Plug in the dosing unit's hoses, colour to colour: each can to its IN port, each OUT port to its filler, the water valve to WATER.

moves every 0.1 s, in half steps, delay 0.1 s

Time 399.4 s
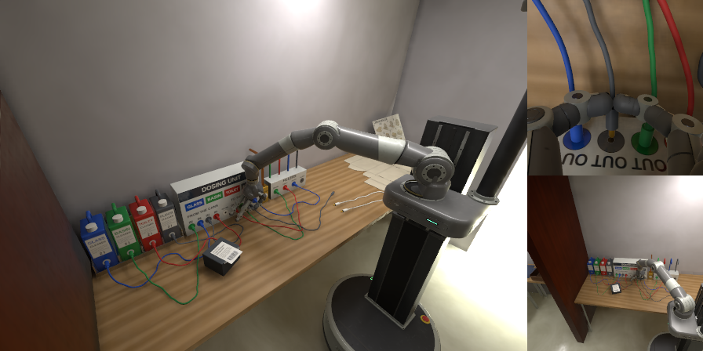C528 R484696517501600504420503440000t500485659i530626656m500508662r470626655e563577483

R491500511497502497500
R492504510
R491504511
R491504511
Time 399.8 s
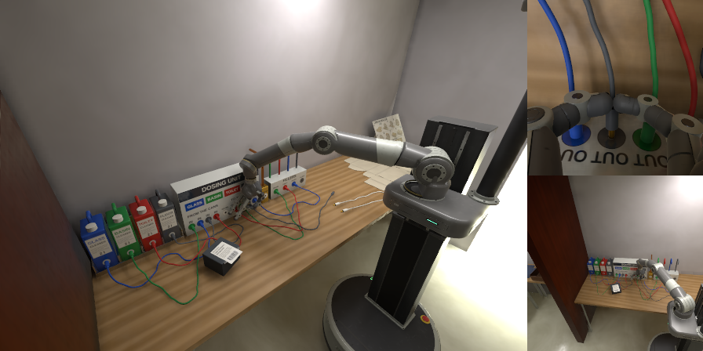C528 R482696519503600502420503440000t500485659i530626656m500508662r470626655e563583484

R494504508
hold
hold
R495500507501498501500
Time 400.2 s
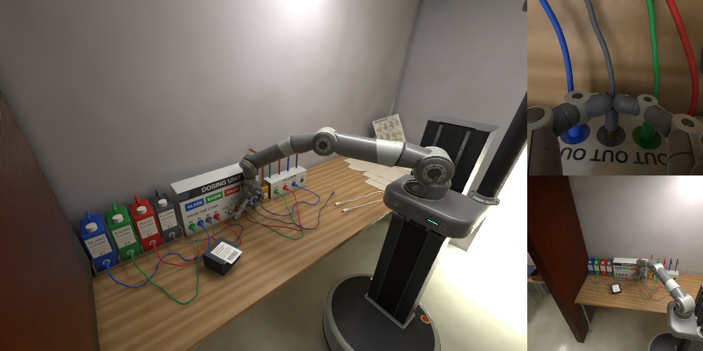C528 R482697520502600503420503440000t500485659i530626656m500508662r470626655e563585484

R495498507504498502500
R494496508504498502500
R493494507506498503500
R493492507507498505500
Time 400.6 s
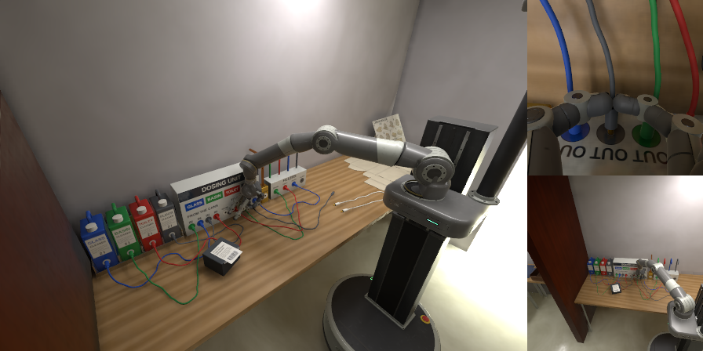C528 R482696520501600505420503439000t500485659i530626656m500508662r470626655e563583484

R493490507505496506500
R491488508505496506500
R491488508507498505500
R490490509507498505500
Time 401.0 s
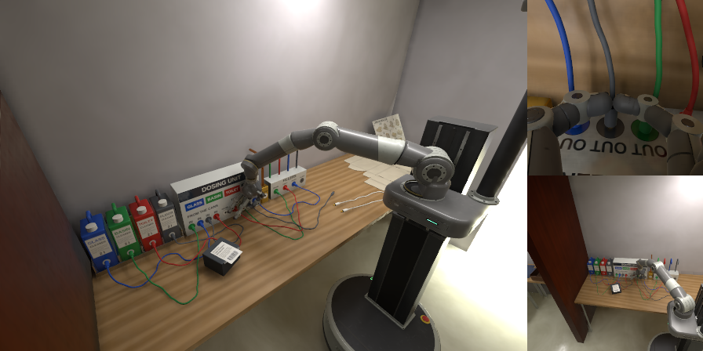C528 R481695521497600509422503438000t500485660i530626656m500508662r470626655e563578483

R487488512507498505500
R484488518
R483488520504498504500
R482486522505496506500
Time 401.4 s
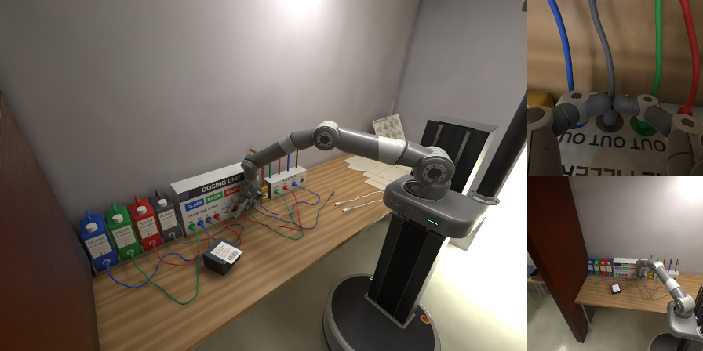C528 R480695522496599511422504437000t500484660i530626656m500508662r470626655e563578482

R477486526507496505500t500509494
R476486527
Rt500510494
hold
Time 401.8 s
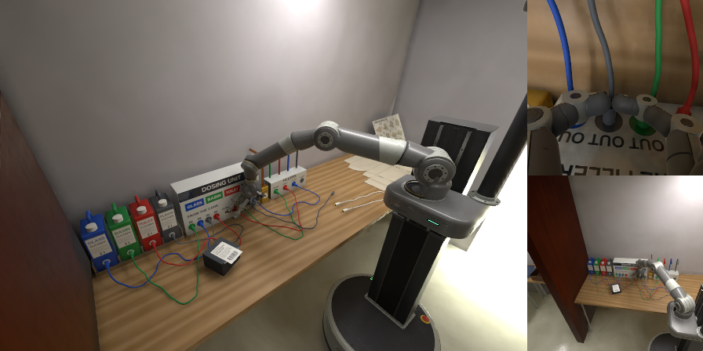C528 R480695521495599513422504437000t500483660i530626656m500507661r470626655e563578482

hold
R483488520
R491492511
R497496503
R502498496503498503500
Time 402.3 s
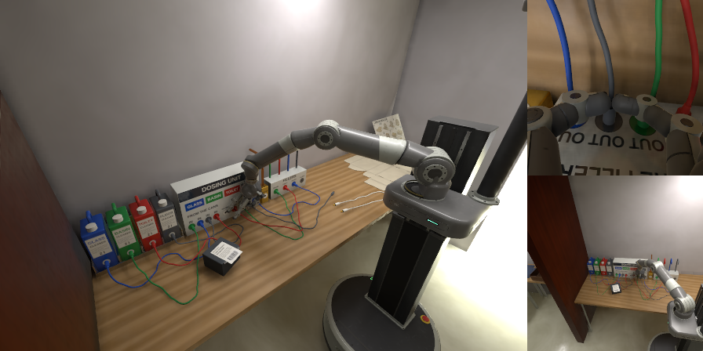C528 R480695521494599513422504437000t500483660i530626656m500507661r470626655e563576481

R503500494
hold
Rt500509495
R502498493
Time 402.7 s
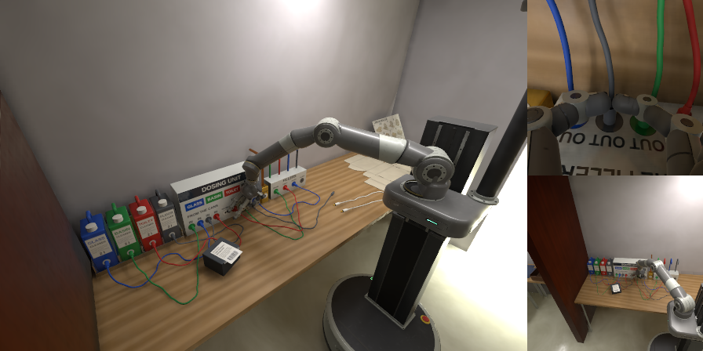C528 R480695522493599514423504437000t500483660i530626656m500507662r470626655e563574481

Rt500503497i500499501m500506498r500499502
R500498494t500494498m500516497
R500498497t500493498m500518497
Rt500492498m500513500
R501500501t500496499m500503501
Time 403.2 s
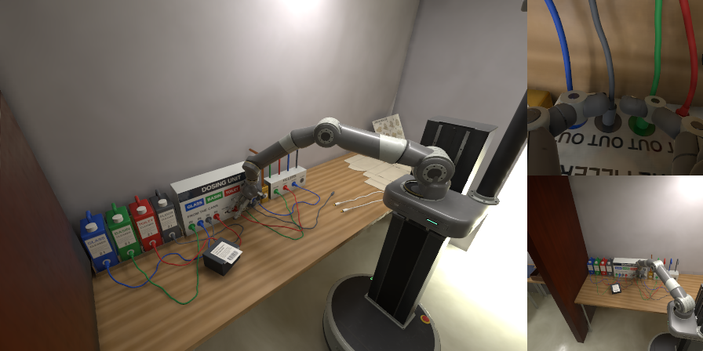C528 R480695521493599514423504436010t500482658i530625657m500515659r470625656e563574480

Rt500499500
R501498501m500497501
R503482494
R508466490
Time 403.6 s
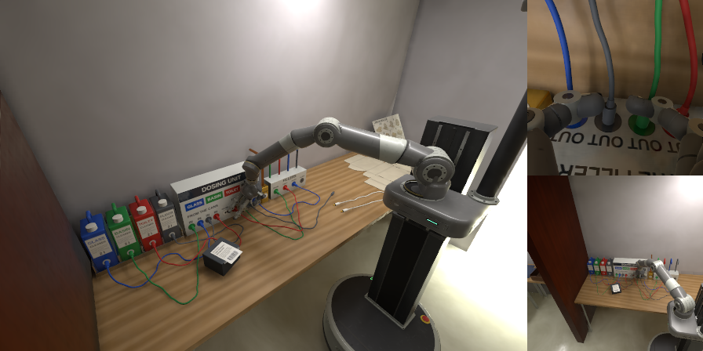C528 R480694521493599514423504436022t500476657i530625657m500522660r470625657e563574480

R512456486499500501500
R519456480497500503500
R537454467491502505500
R556452452487504506500
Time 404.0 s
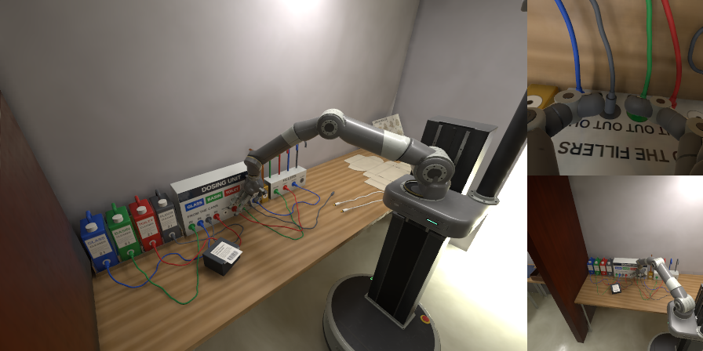C528 R482686518491599514423502436020t500477658i530625657m500520660r470625657e566563479

R567450445487506509500
R567454445485506511500
R555464456487504506500
R538474471491502502500
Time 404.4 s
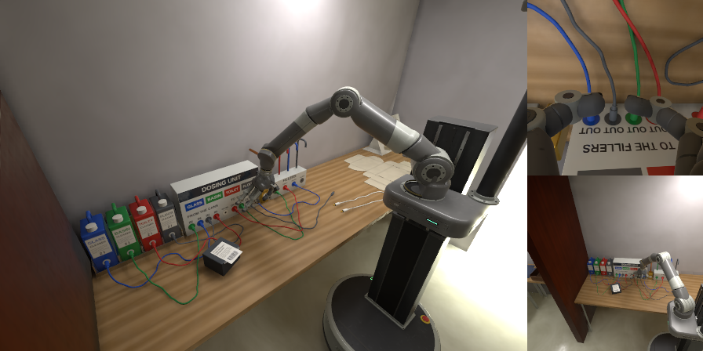C528 R496675506484599504421490440020t500477658i530625657m500520660r470625657e578542480

R518488484
R503498494497500500500
hold
R500500503
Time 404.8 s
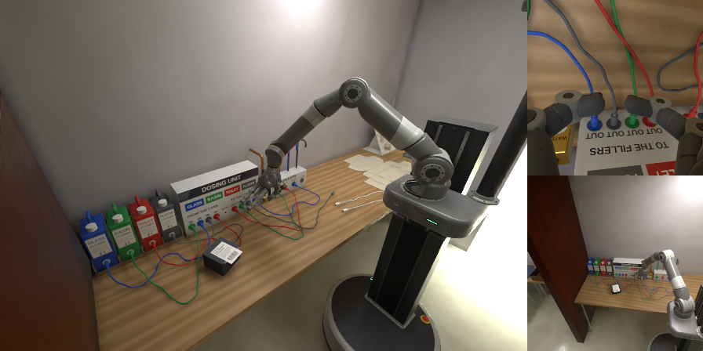C528 R501672502482598501421486441020t500477658i530625657m500520660r470625657e582536480

hold
hold
B496500500
B484500500
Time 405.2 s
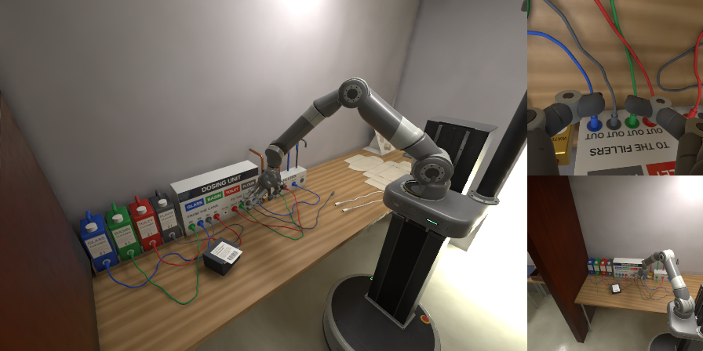C528 R501672502482598500421486441020t500477658i530625657m500520660r470625657e582536481

B468500500
B456500500
B451500500
B452500500
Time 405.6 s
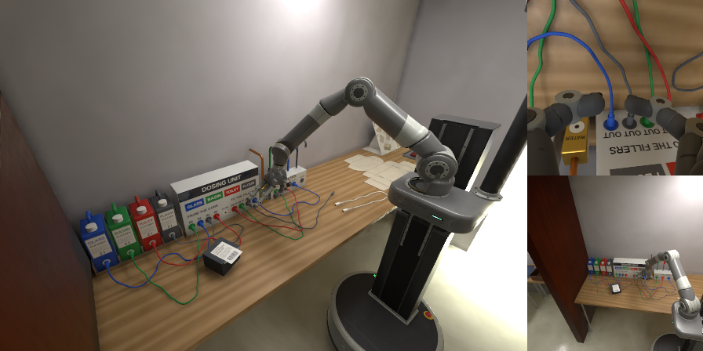C528 R511672510483598501421486441020t500477658i530625657m500520660r470625657e592536488

B460500500
B474500500
hold
hold
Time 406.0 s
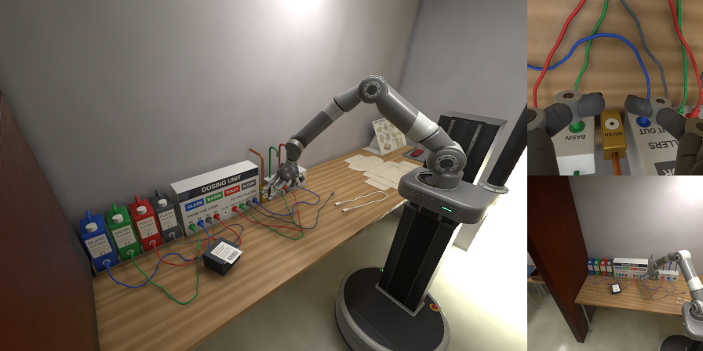C528 R526671521482598500421486441020t500477658i530625657m500520660r470625657e607536499

hold
hold
hold
hold
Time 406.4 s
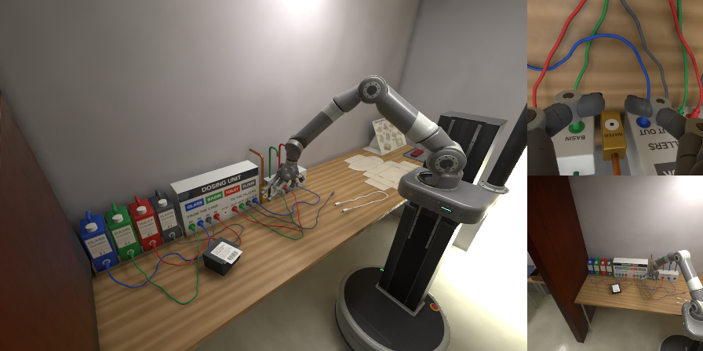C528 R525672520482598500421486441020t500477658i530625657m500520660r470625657e607536498

hold
hold
R504500502500502500500t500499500m500501500
R521502511500510500500t500492500m500509500
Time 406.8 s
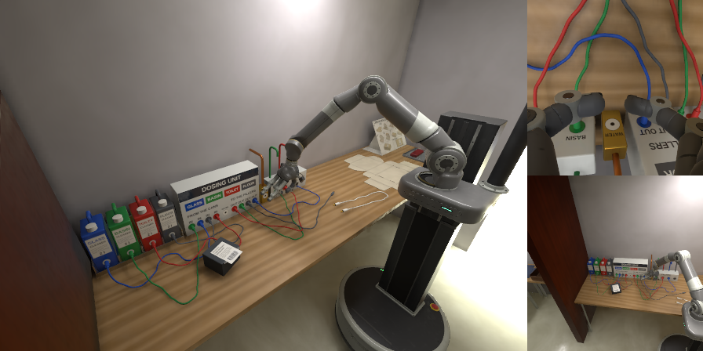C528 R525672520482598500421486441020t500477658i530625657m500520660r470625657e607536498

R541504522501518499500
R567506539500530497500t500493500
R585512550500538497500
R596512556500544497500
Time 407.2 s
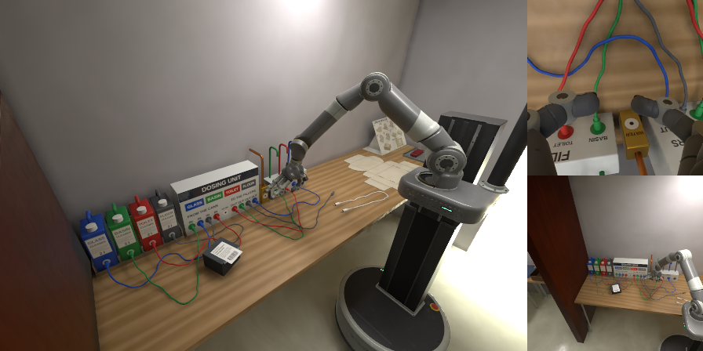C528 R534673525484599503413487453035t500470658i530625657m500528660r470625657e609533498

R602512556500546497500
R603512558500546497500
R603514558499546496500
R602514559499546496500
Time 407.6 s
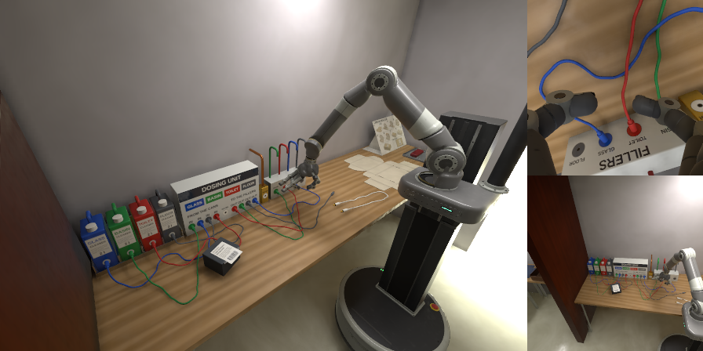C528 R553675536486599508403488481037t500469658i530625657m500529660r470625657e615528500

R602512559499546496500
R600512558499546496500
R602512556499546496500
R603512558499546496500
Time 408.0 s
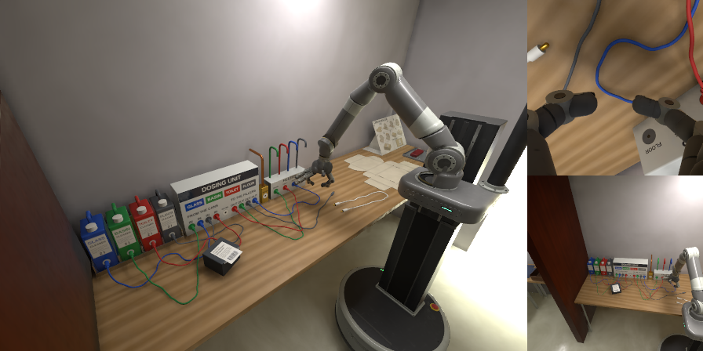C528 R579678551493599511403491522037t500469658i530625657m500529660r470625657e620527505

R599516556499544496500
R581534545500536497500
R555552531499526499500
R529554517499514499500
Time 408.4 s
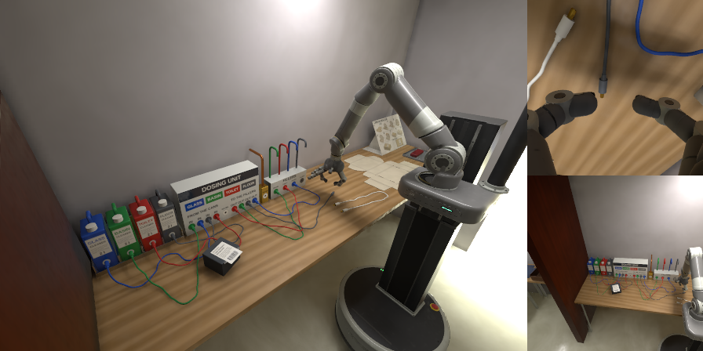C528 R601683563498599511415493552037t500469658i530625657m500529660r470625657e624529512

R508544506501504499500
R501524499
R499506499
R500500500
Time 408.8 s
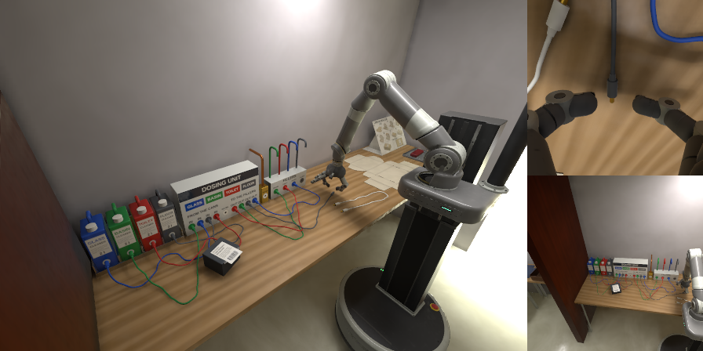C528 R604693565500599511419494558037t500469658i530625657m500529660r470625657e622535518

hold
R499504499t500506500m500496500
R499518499t500507500m500495500
R497536497500498500500m500495500
